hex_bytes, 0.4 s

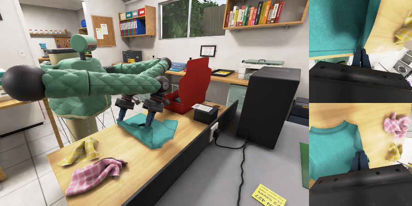R -41 377 616, -32 89 -33, -61 -46 -64, 4. L -218 424 758, -32 89 -33, -61 -46 -64, 4. Base. Camera 468, -1 39 92, 100 2 0

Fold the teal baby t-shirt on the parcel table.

80161C7E46828047F9F468067767EA696809807F4E800800800
